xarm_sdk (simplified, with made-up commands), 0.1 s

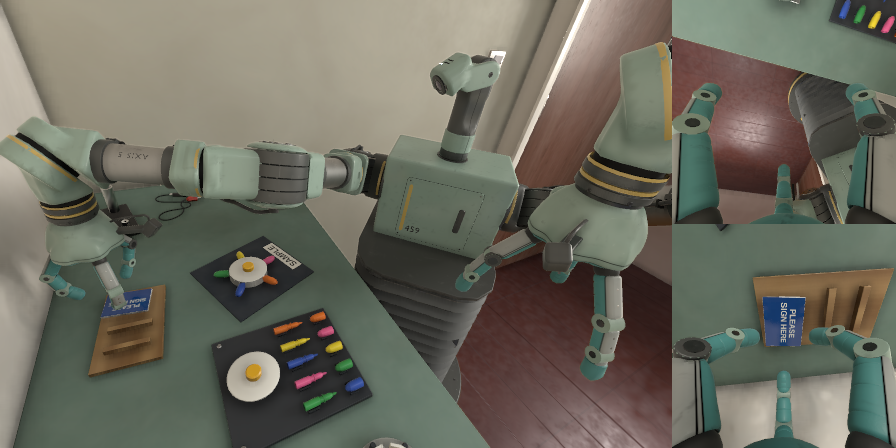R 527 -498 898, 0 0 -100, 99 13 0, 63, tips 0 -39 141, 34 20 142, -35 20 142. L 439 113 1056, 0 0 -100, 0 -100 0, 142, tips 0 82 147, 71 -41 147, -71 -41 147. Base. Camera 770 -53 1324, -80 -22 -57, -32 94 10
right.set_servo_cartesian([526.5, -497.6, 897.8, 179.9, -0.2, 97.5])
right.set_gripper_position(378)
right.move_thumb(0.0, -38.8, 141.5)
right.move_index(34.4, 19.8, 142.1)
right.move_middle(-35.0, 19.7, 142.0)
left.set_servo_cartesian([438.5, 112.9, 1056.0, -180.0, 0.1, 0.0])
left.set_gripper_position(850)
left.move_thumb(0.0, 82.0, 146.6)
left.move_index(71.1, -41.1, 146.5)
left.move_middle(-71.1, -41.0, 146.5)
base.move(0.0, 0.0, 0.0)

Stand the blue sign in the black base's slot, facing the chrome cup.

right.set_servo_cartesian([526.4, -498.1, 876.1, 179.9, -0.3, 96.5])
right.set_gripper_position(376)
right.move_thumb(0.0, -39.1, 141.1)
right.move_index(34.2, 19.9, 142.5)
right.move_middle(-35.0, 19.6, 142.2)
left.set_servo_cartesian([438.5, 113.1, 1055.9, -180.0, 0.1, 0.0])
base.move(0.0, 0.1, 0.0)
